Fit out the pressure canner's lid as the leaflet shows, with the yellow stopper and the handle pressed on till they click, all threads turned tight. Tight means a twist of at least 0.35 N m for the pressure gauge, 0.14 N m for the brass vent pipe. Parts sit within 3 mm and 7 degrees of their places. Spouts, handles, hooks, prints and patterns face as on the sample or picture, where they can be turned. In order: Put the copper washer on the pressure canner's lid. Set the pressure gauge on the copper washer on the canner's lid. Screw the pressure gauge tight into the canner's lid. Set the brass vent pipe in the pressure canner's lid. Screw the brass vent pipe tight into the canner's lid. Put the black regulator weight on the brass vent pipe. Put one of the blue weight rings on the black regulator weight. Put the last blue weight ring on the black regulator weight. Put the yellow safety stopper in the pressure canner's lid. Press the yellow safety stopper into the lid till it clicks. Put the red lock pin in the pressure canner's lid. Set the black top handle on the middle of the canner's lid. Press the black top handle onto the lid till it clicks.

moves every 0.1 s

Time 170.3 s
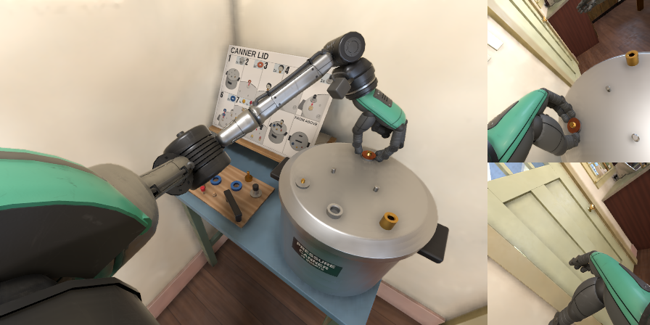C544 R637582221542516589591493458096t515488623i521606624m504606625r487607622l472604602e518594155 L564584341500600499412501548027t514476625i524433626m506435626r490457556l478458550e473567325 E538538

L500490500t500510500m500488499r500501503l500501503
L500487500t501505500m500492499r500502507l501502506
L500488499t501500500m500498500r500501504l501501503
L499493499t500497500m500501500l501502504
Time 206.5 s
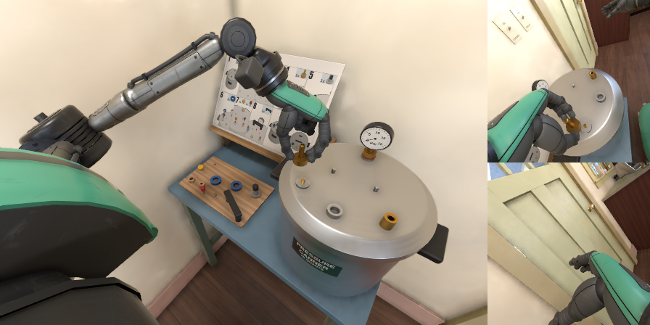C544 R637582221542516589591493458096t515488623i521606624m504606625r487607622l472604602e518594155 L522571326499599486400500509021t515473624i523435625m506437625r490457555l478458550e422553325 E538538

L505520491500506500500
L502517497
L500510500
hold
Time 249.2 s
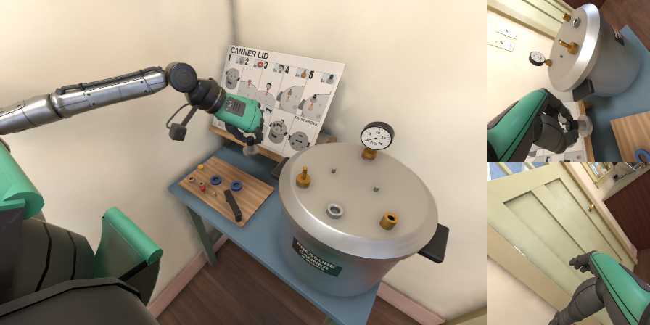C544 R637582221542516589591493458096t515488623i521606624m504606625r487607622l472604602e518594154 L498582358514590541406500533006t515469624i515439625m507456563r490459557l479459551e397538307 E538538

L519457469499516501500
L523462465499516501500
L525466463500515500500
L527472462500514500500
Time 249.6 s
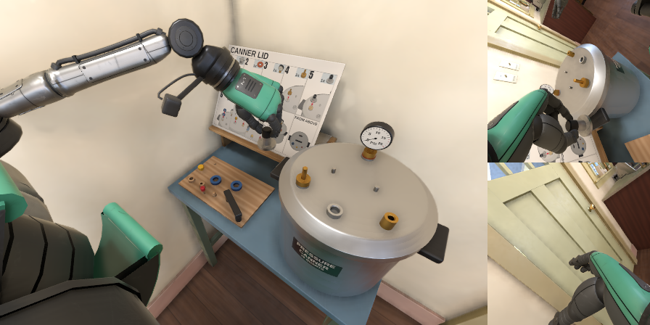C544 R637582221542516589591493458096t515488623i521606624m504606625r487607622l472604602e518594154 L508567343522590537416499553007t515469624i515439625m507455562r490458556l479459551e401535311 E538538

L528477462499513500500
Re500500500 L527483464499511500500e517485515
L524488468500509500500
L521493473500507500500
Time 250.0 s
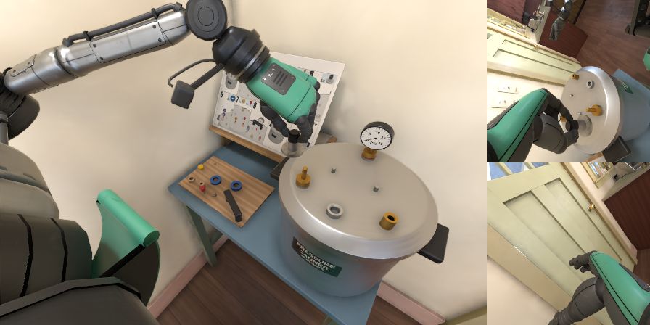C544 R637582221542516589591493458096t515488623i521606624m504606625r487607622l472604602e518594155 L519561328527591533425499566007t515469624i515439625m507455562r490458556l479459551e408529318 E538538

L518499476499506500500
L512506485
L505512493
L501510498
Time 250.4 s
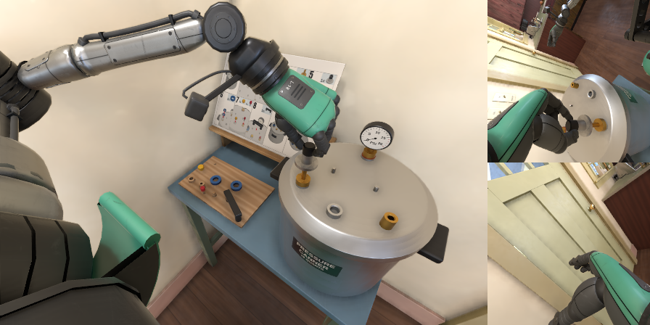C544 R637582221542516589591494458096t515488623i521606624m504606625r487607622l472604602e518594155 L523564322528591531427499569007t515469624i515439625m507455562r490458556l479459551e412527320 E538538

hold
hold
L500499500
hold
L500501501
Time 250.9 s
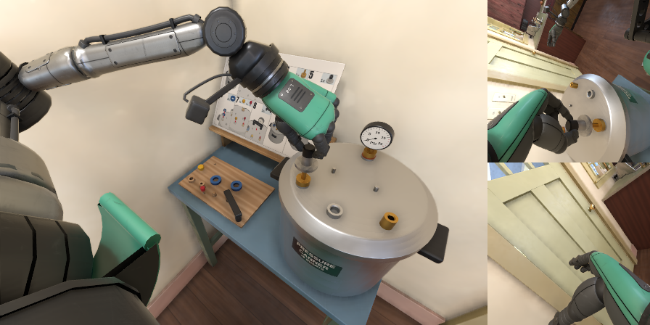C544 R637582221542516589591493458096t515488623i521606624m504606625r487607622l472604602e518594155 L523564323528591531427499569007t515469624i515439625m507455562r490458556l479459551e412528320 E538538

L499504501499500500500
L499506501
L500507500
L500508500
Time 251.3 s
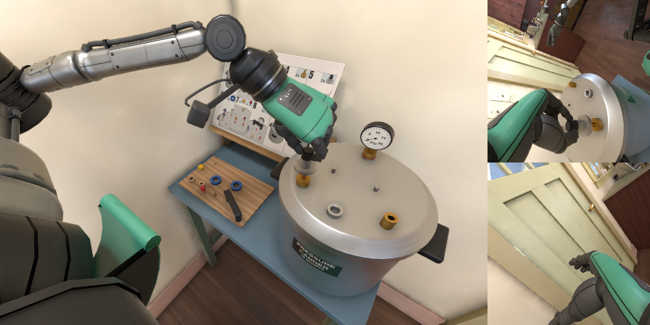C544 R637582221542516589591493458096t515488623i521606624m504606625r487607622l472604602e518594154 L523567323528591530427500569007t515469624i515439625m507455562r490458556l479459551e411528320 E538538

L500509500
L500509500
L500509500
L500508500
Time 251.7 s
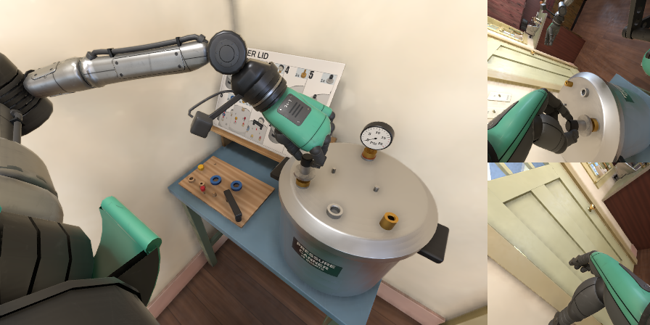C544 R637582221542516589591493458096t515488623i521606624m504606625r487607622l472604602e518594154 L523571323528591530427500569007t515469624i515439625m507455562r490458556l479459551e411529320 E538538

L500506500
L500504500
hold
hold
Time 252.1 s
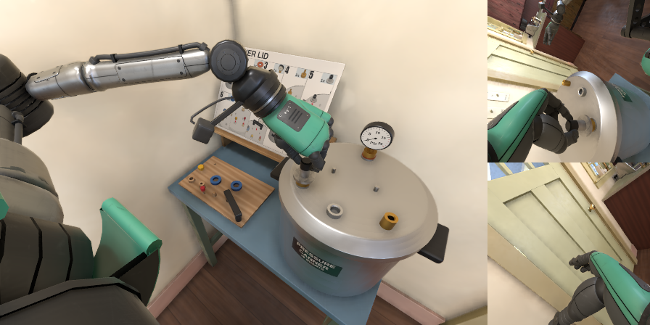C544 R637582221542516589591493458096t515488623i521606624m504606625r487607622l472604602e518594154 L523573323528591530427500569007t515469624i515439625m507455562r490458556l479459551e411530320 E538538

hold
Lt501492498i501508498
L500499500500499500500t499500500i500501500
L500499500500498500500t500501500i500499500
Lt500502500i500499500
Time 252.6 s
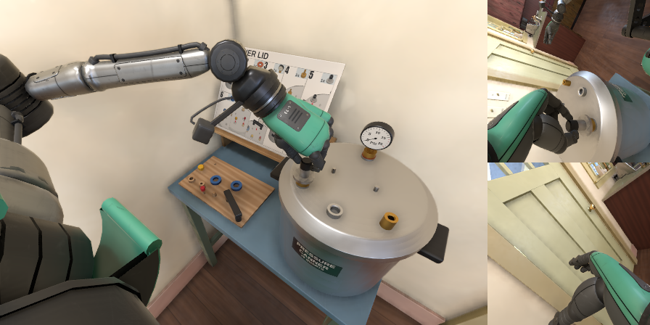C544 R637582221542516589591493458096t515488623i521606624m504606625r487607622l472604602e518594155 L523573323528591530426500568009t515471624i515438625m507455562r490458556l479459551e411530320 E538538

L500500500500499500500t500502500i500498500
L500500500500498500500t500503500i500498500
Lt500508500i500491500m500501504r500501503l500500502
L500497499500499500500t500513500i500486500l500501503
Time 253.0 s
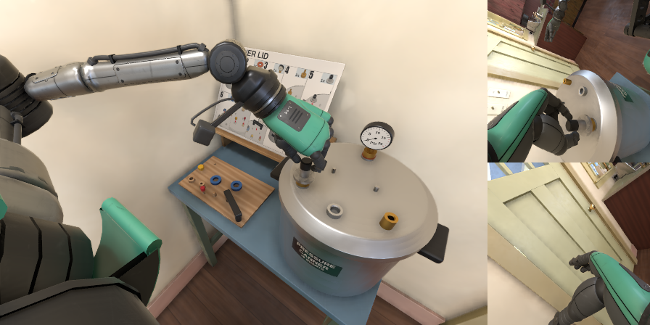C544 R637582221542516589591493458096t515488623i521606624m504606625r487607622l472604602e518594154 L523573323527591531425500566014t515474624i515434625m507455563r490458557l478459551e411530320 E538538

L500487500t500514500i500484500m500502508r500503505l501502504
L497477502500499500500m500501507r500501506l500502505
L486476512500498500500m499500506l500500503
L473483523500496500500m499499504l500500503
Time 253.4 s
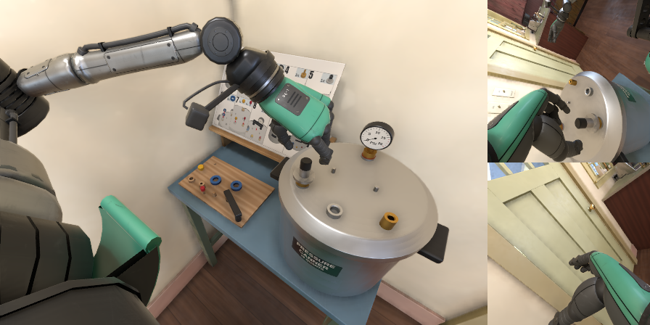C544 R636582221542516589591494458096t515488623i521606624m504606625r487607622l472604602e517594155 L521565325527591532424500565034t515487624i515419625m507457572r490460563l478461557e409529319 E538538

L464499531500495500500r500500502
L461514533500495500500r500500502
L462523534500494500500l500500501
L464527533500493500500l500500501
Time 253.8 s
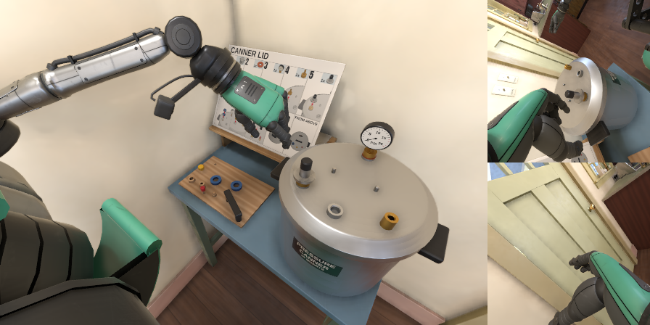C544 R637582221542516589591493458096t515488623i521606624m504606625r487607622l472604602e518594154 L506569338525591533419500559036t515488624i515418625m506456574r490460566l478461558e399536310 E538538

L466530532501493500500e485514480
L466532531501493501500e488513482
L467534531500493501500e491511485
L468534531500493500500
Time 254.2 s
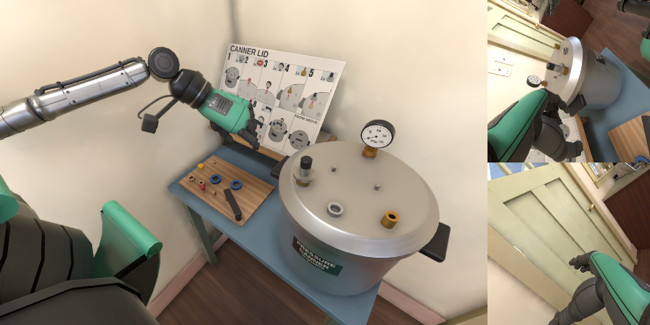C544 R636581221542516589591493458096t515488623i521606624m504606625r487607622l472604602e518594154 L491582352521591536414500550036t515488624i515418625m506456574r490460566l478461559e393540302 E538538

L469537529501493500500
L470538528501493501500
L471539528500493501500
L473540528500493500500
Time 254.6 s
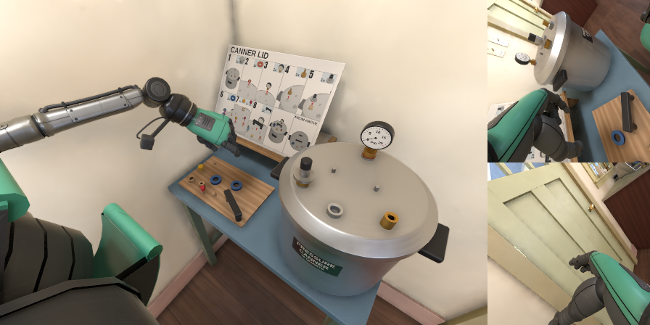C544 R637582221542516589591493458096t515488623i521606624m504606625r487607622l472604602e518594154 L478598364517591538409499541036t515488624i515418625m506456574r490460566l478461559e392542300 E538538

L474541527501493500500
L475542525501493500500
L478544523501493500500
L481543522501494500500
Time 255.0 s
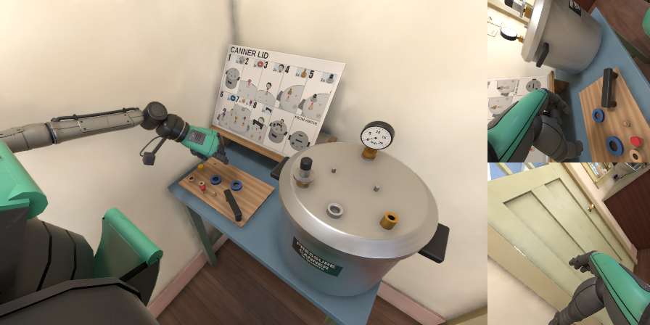C544 R637582221542516589591493458096t515488623i521606624m504606625r487607622l472604602e518594154 L468616375513591540405499532036t515488624i515418625m506456574r490460566l478461559e394541303 E538538

L486541518500495500500
L490538515500495500500
L493534511
L496529508501498500500
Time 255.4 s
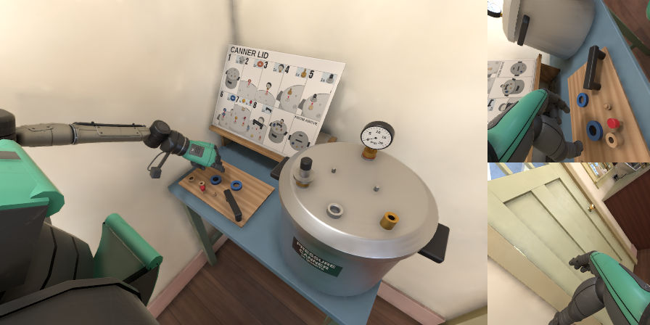C544 R636582221542516589591493458096t515488623i521606624m504606625r487607622l472604602e518594154 L462633381510591541404499526036t515488624i515418625m506456574r490460566l478461559e401540312 E538538

L499523505e513504511
L501518503e510508507
L501511501
hold
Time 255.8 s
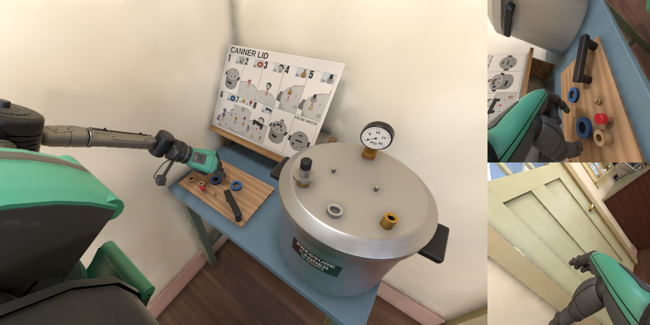C544 R637582221542516589591493458096t515488623i521606624m504606625r487607622l472604602e518594154 L462641383510591541403499525036t515488624i515418625m506456574r490460566l478461559e405542316 E538538

hold
L500499499500499500500
hold
hold
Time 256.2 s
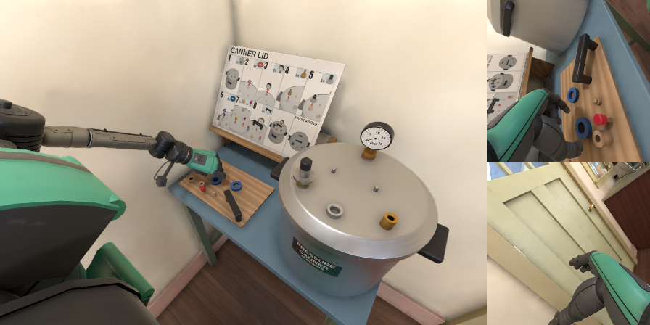C544 R637582221542516589591493458096t515488623i521606624m504606625r487607622l472604602e518594155 L462641383509591541403499525036t515488624i515418625m506456574r490460566l478461559e405542316 E538538

L499505501
L499510502
L500512502
L501511502
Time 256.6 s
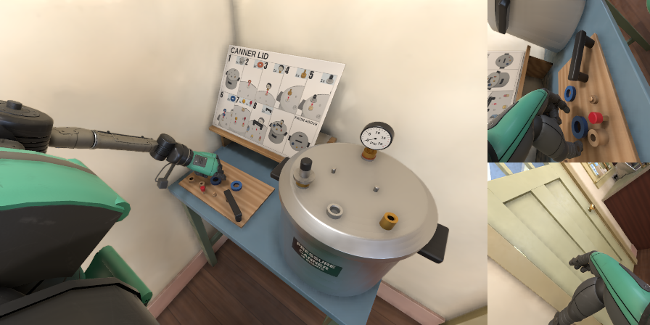C544 R637582221542516589591493458096t515488623i521606624m504606625r487607622l472604602e518594154 L462644383509591541403499525036t515488624i515418625m506456574r490460566l478461559e407544317 E538538

L500510502
L500508501
L500504500
L500501500
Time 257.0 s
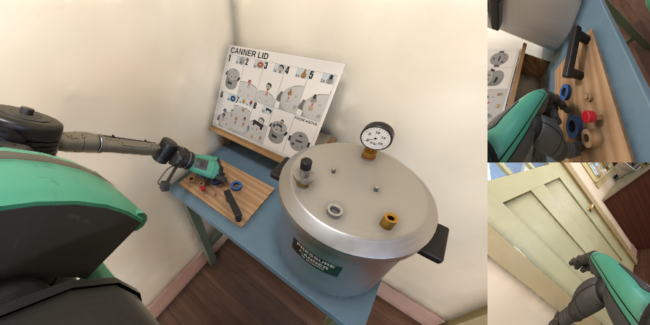C544 R637582221542516589591493458096t515488623i521606624m504606625r487607622l472604602e518594154 L462648384509591541403499525036t515488624i515418625m506456574r490460566l478461559e408546318 E538538

hold
hold
Lt501497500i500503500
Lt501495500i500505500
Lt500495500
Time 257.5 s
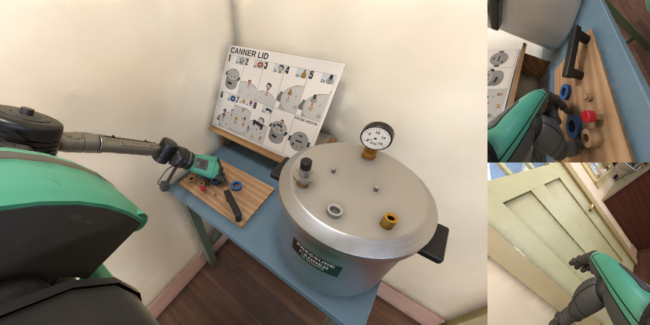C544 R637582221542516589591493458096t515488623i521606624m504606625r487607622l472604602e518594155 L462648384509591541403499525031t515485624i515422625m506456574r490460566l478461559e408546318 E538538

Lt500496500i500505500
Lt500496500i500505500
Lt500496500i500505500
Li500505500
Lt500496500i500505500
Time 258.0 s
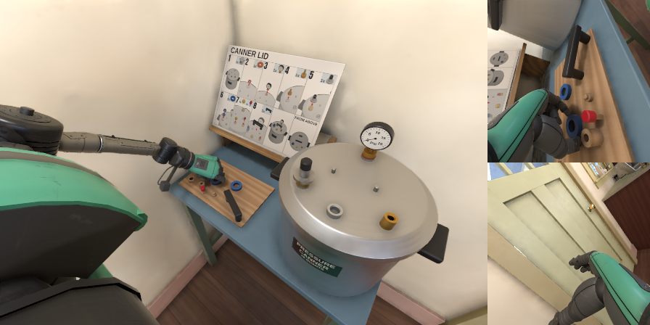C544 R637582221542516589591493458096t515488623i521606624m504606625r487607622l472604602e518594155 L462648384509591541403499525024t515481624i515427626m506456574r490460566l478461559e408546318 E538538

Lt500498500i500504500
Lt500492499i500508498m500500498r500500498l501500499
Lt500487498i501514497m501500497r500500497l501500497
Lt501486497
L500499499t501488498i501510498m500500497r500500497
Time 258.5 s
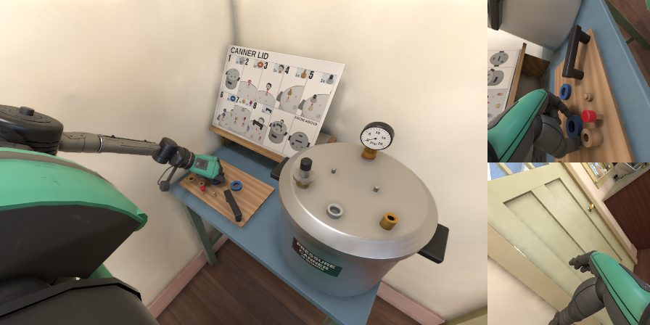C544 R637582221542516589591493458096t515488623i521606624m504606625r487607622l472604602e518594154 L462648384509591541403499525022t515480624i515429625m507456571r490460564l479461557e408546318 E538538

L500493498t501493499i501506499m500500497r500500497l501500498
L500484497m500500497l500499498
L501473495500501500500m500500497r500500497l500500498
L503464492500503500500t500493499m500500497r500499498l500499498
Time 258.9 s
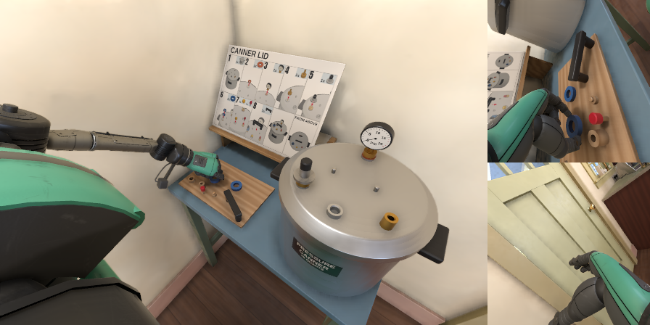C544 R637582221542516589591493458096t515488623i521606624m504606625r487607622l472604602e518594154 L462642383509590542403499525023t515480624i515428625m506456568r490460561l479460555e405543315 E538538

L508457487500504500500t500492499i501509499r500499498
L513453483500505500500t500490498i501510498m500499497r500499498l500499498
L517452479499507500500t500489498i501512498
L519453477499507500500t500487498i501513497m500499498r500499498l500499498
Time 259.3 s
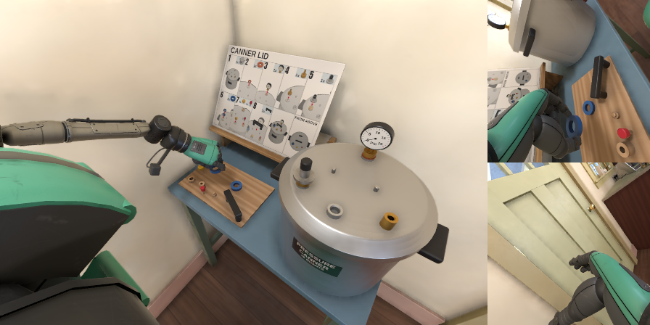C544 R637582221542516589591493458096t515488623i521606624m504606625r487607622l472604602e518594155 L467623376513590541405499532023t515480624i515428626m506455564r490459558l479459552e397538308 E538538

L521456476500507500500t501485497i501514496
L523458476500507500500i502515496m500500499
L525459474499508500500r499499499
L526460474499508500500i502514497
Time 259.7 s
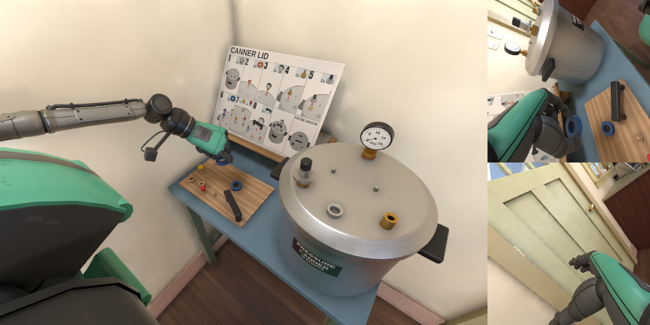C544 R637582221542516589591493458096t515488623i521606624m504606625r487607622l472604602e518594155 L477605366517591539409499542022t515480624i515429625m506455563r490458557l478458551e394535303 E538538

L527461473500508500500r499499499
L528462472500508500500
L529463472500508500500
L530465472499508499500
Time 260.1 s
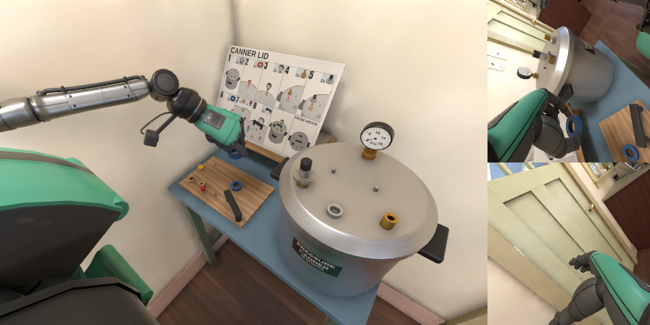C544 R637582221542516589591493458096t515488623i521606624m504606625r487607622l472604602e518594155 L489589354521590537414499552022t515480624i515429625m506455563r490458556l478458551e393534302 E538538

L530466471499507499500
L531466470499507500500
L532467470500507500500
L532469470500507500500
